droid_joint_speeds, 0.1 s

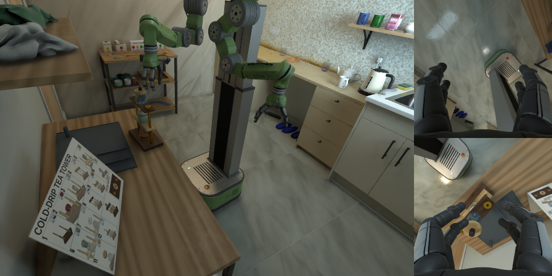R joints -33 7 77 28 121 147 110, 495 67 367, 1 0 -100, 73 68 1, 61, tips 19 -38 146, 18 38 147, -18 38 147, -18 -38 147. L joints 96 -54 77 82 49 -133 86, 54 465 237, 0 0 -100, 67 -74 0, 126, tips 18 74 147, 18 -74 147, -18 -74 147, -18 74 147. Torso joints 848. Base. Camera 926 1041 791, -52 -64 -57, -80 59 7

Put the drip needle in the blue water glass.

done
